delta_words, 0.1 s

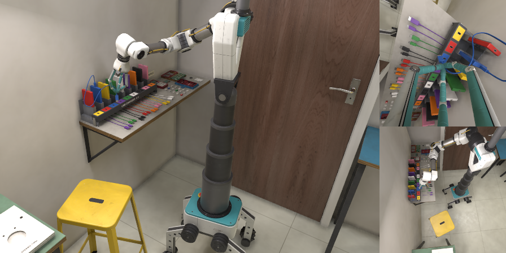R -355 748 1570, -25 95 21, -79 -32 51, 0, tips 0 -1 199, 5 4 201, -5 4 201. Base. Camera 1737, 2 52 85, 100 -4 0

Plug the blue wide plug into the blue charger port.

R left 27 down 9 away 28 tipaway 5 tipleft 5 open 39t500521490i471482483m531481483 B500500500
